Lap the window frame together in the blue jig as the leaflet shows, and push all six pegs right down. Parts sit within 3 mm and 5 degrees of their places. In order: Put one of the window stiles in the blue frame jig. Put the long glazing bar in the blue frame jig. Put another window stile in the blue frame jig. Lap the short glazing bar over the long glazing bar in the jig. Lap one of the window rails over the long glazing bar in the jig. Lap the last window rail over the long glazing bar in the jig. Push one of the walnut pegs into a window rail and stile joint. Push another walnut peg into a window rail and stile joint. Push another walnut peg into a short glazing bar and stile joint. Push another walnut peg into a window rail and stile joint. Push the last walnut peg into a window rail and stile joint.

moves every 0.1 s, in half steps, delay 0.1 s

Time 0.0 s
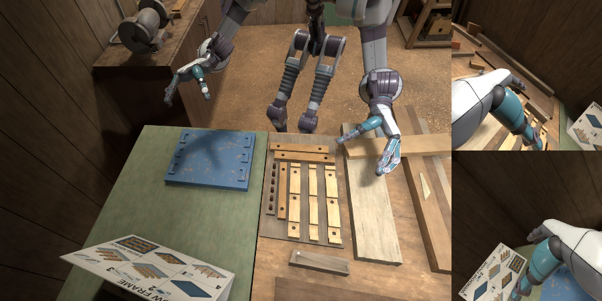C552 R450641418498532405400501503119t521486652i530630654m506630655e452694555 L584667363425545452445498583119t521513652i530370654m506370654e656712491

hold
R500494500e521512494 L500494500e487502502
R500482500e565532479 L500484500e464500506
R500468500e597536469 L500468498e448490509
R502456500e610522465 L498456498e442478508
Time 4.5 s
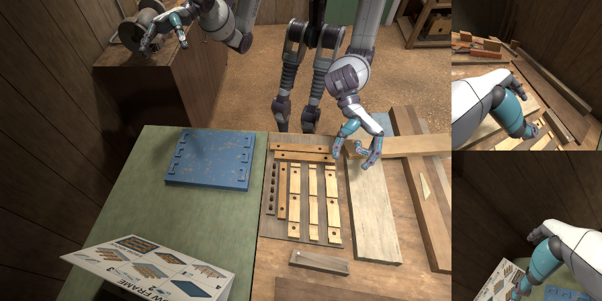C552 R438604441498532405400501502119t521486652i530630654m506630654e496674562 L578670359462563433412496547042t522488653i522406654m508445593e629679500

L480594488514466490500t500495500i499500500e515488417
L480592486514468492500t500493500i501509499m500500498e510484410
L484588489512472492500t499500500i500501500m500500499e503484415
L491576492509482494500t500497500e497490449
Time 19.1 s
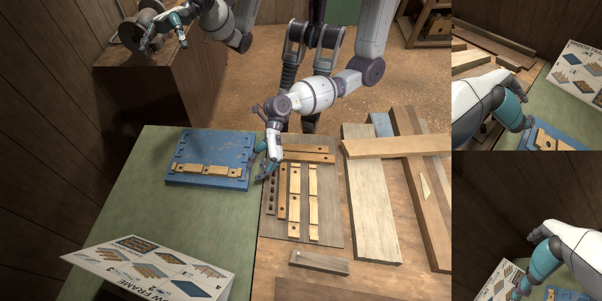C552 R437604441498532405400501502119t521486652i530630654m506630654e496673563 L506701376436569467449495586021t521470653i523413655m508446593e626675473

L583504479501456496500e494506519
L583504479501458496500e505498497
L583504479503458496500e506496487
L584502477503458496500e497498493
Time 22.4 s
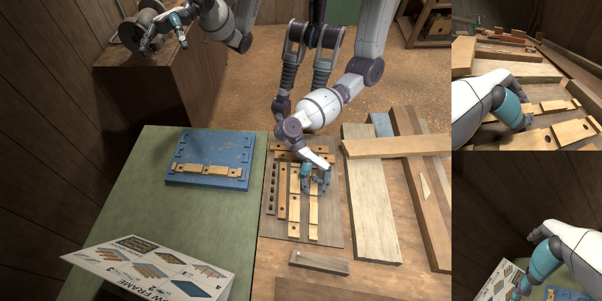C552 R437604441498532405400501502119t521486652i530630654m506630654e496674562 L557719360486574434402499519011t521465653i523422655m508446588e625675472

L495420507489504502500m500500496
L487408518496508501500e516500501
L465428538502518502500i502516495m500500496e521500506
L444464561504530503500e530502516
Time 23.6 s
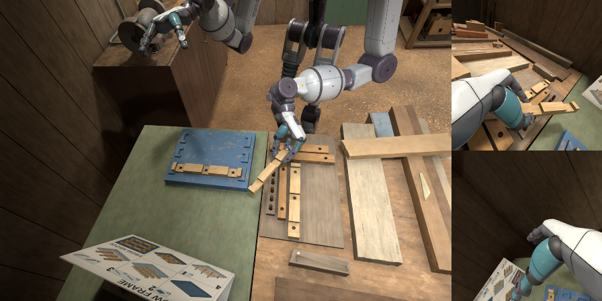C552 R437604441498532405400501502119t521486652i530630654m506630654e496673562 L528699391450572453426493567011t521465653i523422655m509445579e639675477

L423498545505542505500e506494477
L420498536506542503500e499492469
L419500530506542503500e495490462
L416498523505542505500e490486455
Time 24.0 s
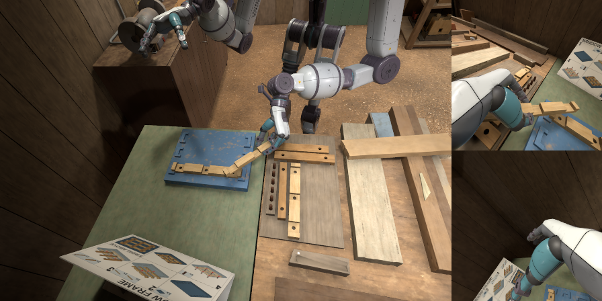C552 R437604441498532405400501503119t521486652i530630654m506630654e496674562 L511699401438573471448489585011t521465653i523422655m509445579e639674473

L416498517505542505500e485484448
L414498513506542503500e478482443
L416496505506540503500e473478436
L412496502506540503500e468474433
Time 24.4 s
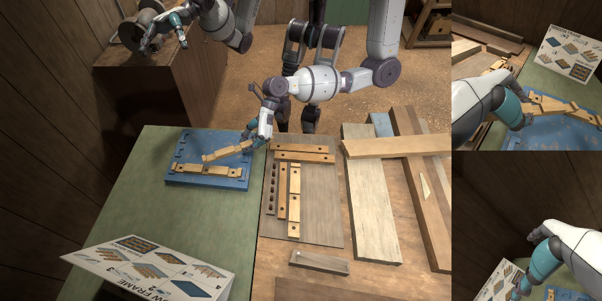C552 R437604441498532405400501503119t521486652i530630654m506630655e496674562 L494698407431572492474485595011t521465653i523422655m509445579e635671464

L413496500505542505500e462470430
L413500500506542503500e458468431
L417512499506538503500e455468437
L425524499506534503500e455470447
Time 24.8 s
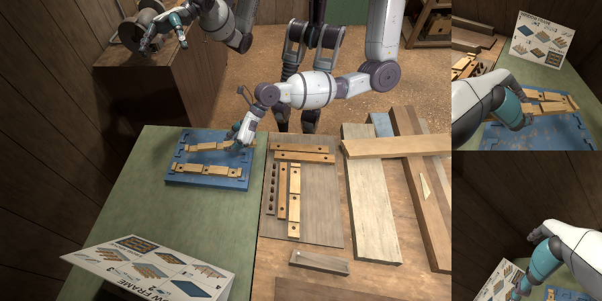C552 R437604441498532405400501503119t521486652i530630654m506630654e496674562 L476698409430570514502482598011t521465653i523422655m509445579e627665451

L453540500504522503500e471482472
L480546498502510502500t503485496m500499499e487496494
L498536498
L500518498
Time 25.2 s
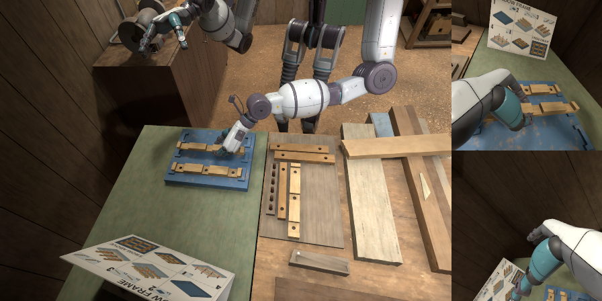C552 R437605440498533405400501503119t521486652i530630654m506630654e496673562 L466705409433569527518480596011t521465653i523422655m509444579e620662444

L500504498
hold
L500504498
hold
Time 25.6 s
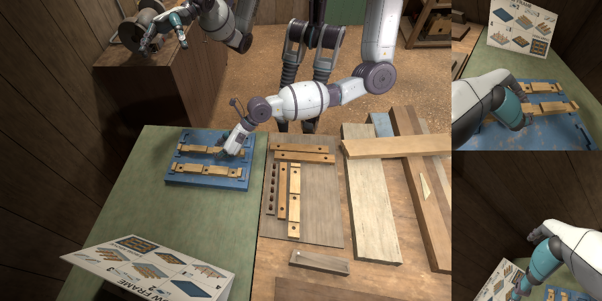C552 R437604441498532405400501502119t521486652i530630654m506630654e496674562 L466707409432569527518480596011t522465653i523422655m509444578e620662445

hold
hold
L500500500500498500500
L500504502502496498500
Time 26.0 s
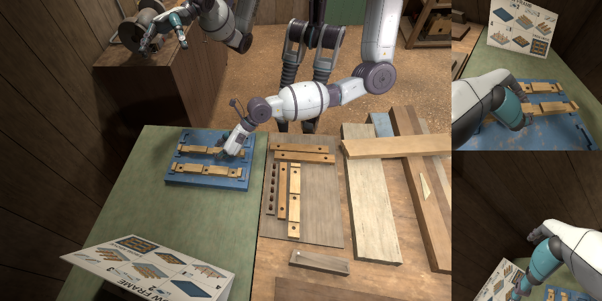C552 R437604441498532405400501502119t521486652i530630654m506630654e496674562 L466708409432569527518480596011t522465653i523422655m509444578e620662445

L500508502504494499500
L498510500
L498510500
L496508501
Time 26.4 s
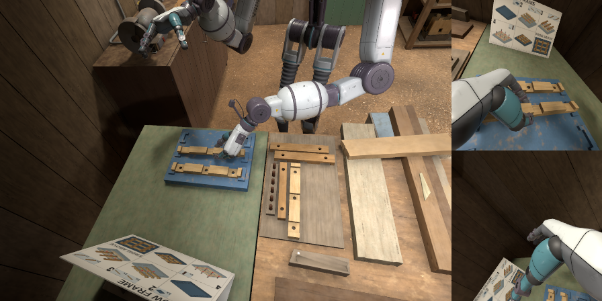C552 R437604441498532405400501502119t521486652i530630654m506630654e496674562 L466709409432568527515478596011t522465653i523422655m509444578e619663447

L496506501
L498508502499500504500
L500508498
L501508496501500504500
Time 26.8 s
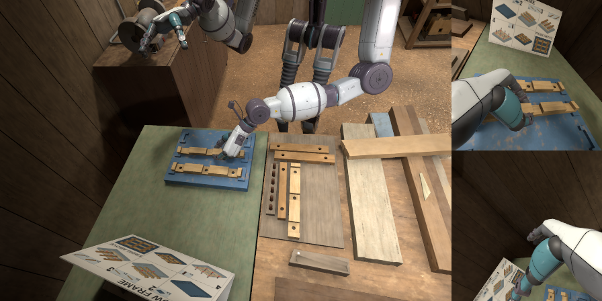C552 R437604441498532405400501502119t521486652i530630654m506630654e496674562 L465710409432568526515478596011t521465653i523422655m509444578e618664447

L497502493497500504500
L498504498489500504500
L501506504479500504500
L501510508475500504500
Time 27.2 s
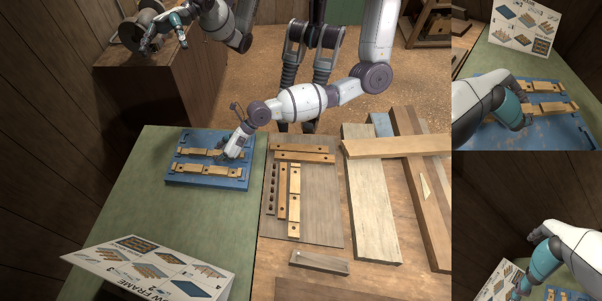C552 R437604441498532405400501502119t521486652i530630654m506630654e496674562 L465712408430567525516481597012t521466653i524423655m509444578e619664449

L501510508477500504500
L499506504485500503500
L500502502
hold
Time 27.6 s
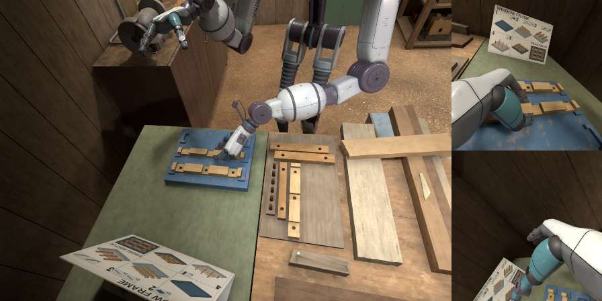C552 R437604441498532405400501502119t521486652i530630654m506630654e496674562 L465713409428568515517496598012t522465653i524423655m509444578e620668455

hold
L498500500t502488497i501510497
L498498500t501497499i501503499
Lt500501500i500499500
hold
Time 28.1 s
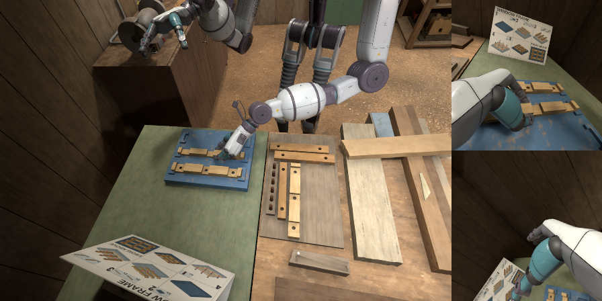C552 R437604441498532405400501502119t521486652i530630654m506630655e496674562 L465713409428568515517496599013t521466653i523422655m509444578e620668456

Lt500501500
Li500499500
Lt500503500i499497500
Lt501506500i499492500m500500502
Lt500505500i499493500m500503506
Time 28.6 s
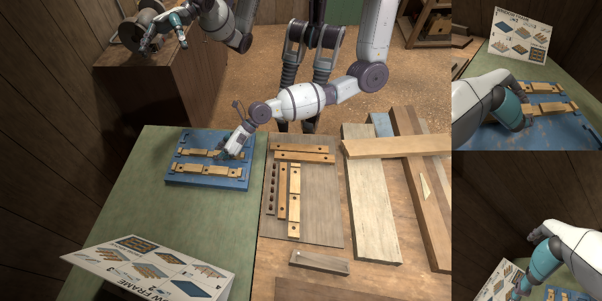C552 R437604441498532405400501502119t521486652i530630654m506630654e496674562 L465713409428568515517496599016t521468653i523420655m509444578e620668456

Lt500502500m500502510
L500496500m500502509
L500474500t500503500i500496500m500500504e504494487
L504450499500498500500i499496500m500500503e509492483
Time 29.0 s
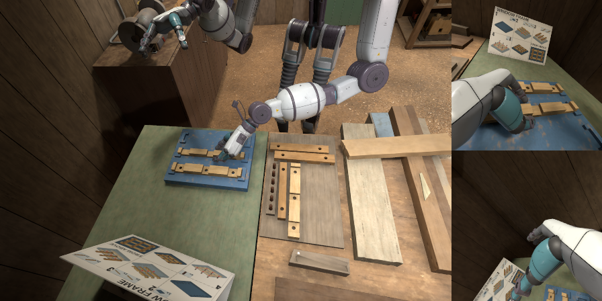C552 R437604441498532405400501502119t521486652i530630654m506630654e496674562 L465713409428568515517496599023t521472653i522413655m509446588e620668456

L523438488498488498500m500500503e516500499
L542446481496476497500e520510524
L560466472494466497500i500499500m500499502e521520542
L565486467494462497500m500499502
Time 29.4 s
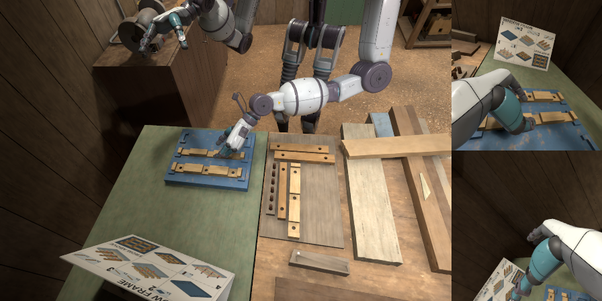C552 R437605441498533405400501502119t521486652i530630654m506630654e496674563 L469702407428569508509497600027t521475653i522409655m509447591e623668456

L569504468494460497500
L567504466492460497500e504522558
L567502466493458495500e499518551
L568502464493458495500e494514546
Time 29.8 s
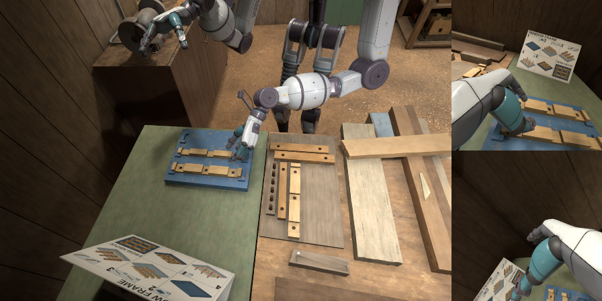C552 R437604441498532405400501502119t521486652i530630654m506630654e496674562 L483701399430570487483501598028t521476653i522408655m509446593e626673466

L567504466494458497500e490514543
L568504464492458497500e497506518
L567506466493458495500e499500496
L566504463493458495500e492498497
